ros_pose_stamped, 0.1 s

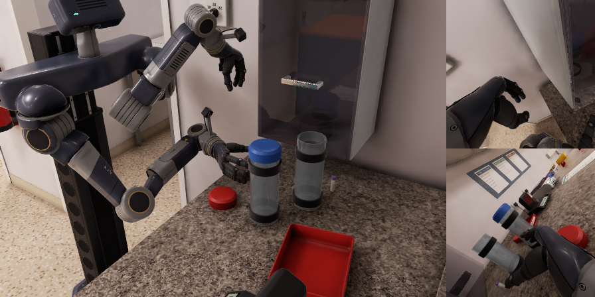R 526 107 102, 95 30 -2, 30 -95 1, 96, tips 15 -10 124, 21 102 125, 4 104 125, -12 105 122, -28 103 103. L 380 227 256, 6 1 -100, 4 -100 -1, 27, tips 15 -26 124, 24 -68 125, 6 -68 125, -10 -40 66, -21 -39 60. Camera 1027 -745 676, -51 71 -48, 82 57 -3
right_pose: {position: {x: 0.5262, y: 0.1070, z: 0.1016}, orientation: {x: -0.705, y: -0.112, z: -0.693, w: 0.101}}
right_gripper: {position: 0.0960}
right_thumb: {thumb_x: 0.0149, thumb_y: -0.0101, thumb_z: 0.1236}
right_index: {index_x: 0.0210, index_y: 0.1023, index_z: 0.1254}
right_middle: {middle_x: 0.0040, middle_y: 0.1041, middle_z: 0.1253}
right_ring: {ring_x: -0.0125, ring_y: 0.1046, ring_z: 0.1217}
right_little: {little_x: -0.0282, little_y: 0.1031, little_z: 0.1029}
left_pose: {position: {x: 0.3805, y: 0.2267, z: 0.2557}, orientation: {x: -0.999, y: -0.018, z: -0.028, w: 0.003}}
left_gripper: {position: 0.0270}
left_thumb: {thumb_x: 0.0151, thumb_y: -0.0259, thumb_z: 0.1243}
left_index: {index_x: 0.0238, index_y: -0.0682, index_z: 0.1252}
left_middle: {middle_x: 0.0063, middle_y: -0.0676, middle_z: 0.1254}
left_ring: {ring_x: -0.0095, ring_y: -0.0398, ring_z: 0.0660}
left_little: {little_x: -0.0213, little_y: -0.0391, little_z: 0.0598}

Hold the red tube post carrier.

right_pose: {position: {x: 0.5684, y: 0.1271, z: 0.1001}, orientation: {x: -0.701, y: -0.108, z: -0.697, w: 0.105}}
right_thumb: {thumb_x: 0.0149, thumb_y: -0.0097, thumb_z: 0.1242}
right_index: {index_x: 0.0211, index_y: 0.1041, index_z: 0.1254}
right_middle: {middle_x: 0.0039, middle_y: 0.1043, middle_z: 0.1253}
right_ring: {ring_x: -0.0126, ring_y: 0.1047, ring_z: 0.1216}
right_little: {little_x: -0.0281, little_y: 0.1033, little_z: 0.1032}
left_pose: {position: {x: 0.3806, y: 0.2266, z: 0.2558}, orientation: {x: -0.999, y: -0.018, z: -0.028, w: 0.003}}
left_gripper: {position: 0.0269}
left_thumb: {thumb_x: 0.0151, thumb_y: -0.0260, thumb_z: 0.1243}
left_index: {index_x: 0.0238, index_y: -0.0683, index_z: 0.1252}
left_middle: {middle_x: 0.0062, middle_y: -0.0675, middle_z: 0.1255}
left_ring: {ring_x: -0.0095, ring_y: -0.0398, ring_z: 0.0658}
left_little: {little_x: -0.0209, little_y: -0.0386, little_z: 0.0594}
